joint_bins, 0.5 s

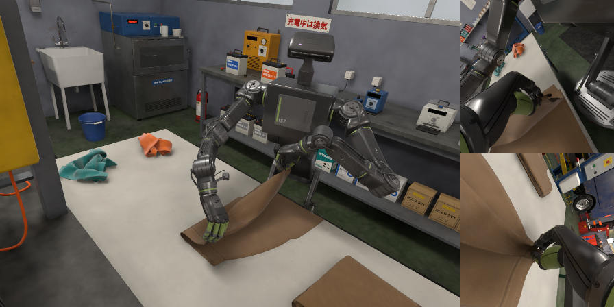R joints 65 9 -49 46 65 -58 -57, 684 -57 867, 30 -10 -95, 31 95 0, 0, tips 18 44 122, 22 60 126, 4 57 125, -13 52 122, -28 54 109. L joints 49 38 -45 130 92 -85 -25, 288 56 965, -2 -8 -100, 25 96 -8, 0, tips 15 -47 121, 22 -59 126, 5 -58 125, -12 -52 121, -28 -54 109. Torso joints 408. Base. Camera 1295 268 1549, -80 -37 -47, -46 89 8

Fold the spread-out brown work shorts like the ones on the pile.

129 126 127 125 127 128 128 0 128 128 128 128 128 128 128 128 128 128 128 128 128 128 128 127 130 130 128 130 128 125 0 128 128 128 128 128 128 128 128 128 128 128 128 128 128 128 128 128 127 128
